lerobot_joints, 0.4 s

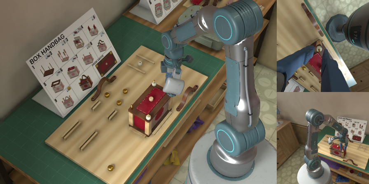R joints 13 12 130 4 43 -66, 392 -74 174, -6 6 -100, -76 64 9, 26. Torso joints 176. Camera -260 774 1404, 45 -46 -76, -71 -70 0
{"j1.pos": 13.4, "j2.pos": 11.6, "j3.pos": 129.6, "j4.pos": 4.0, "j5.pos": 43.0, "j6.pos": -66.5, "grip.pos": 29, "t1.pos": 175.8}

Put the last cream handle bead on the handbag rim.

{"j1.pos": 14.4, "j2.pos": 16.9, "j3.pos": 118.0, "j4.pos": 2.8, "j5.pos": 49.6, "j6.pos": -72.9, "grip.pos": 40, "t1.pos": 175.7}
